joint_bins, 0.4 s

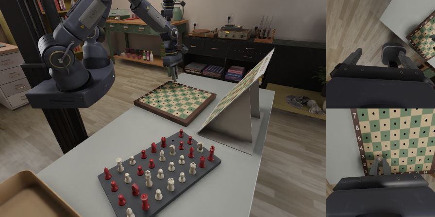R joints -32 59 -10 81 -25 49 80, 534 0 98, 14 -11 -98, -60 -80 0, 11. L joints 1 24 -3 79 -19 76 0, 504 309 289, 0 0 -100, 0 -100 0, 110. Torso joints 507. Base. Camera 492 -877 468, -3 84 -55, 100 2 -2

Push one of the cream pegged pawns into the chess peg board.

119 151 130 104 132 134 137 0 128 128 128 128 128 128 128 255 128 128 128 128
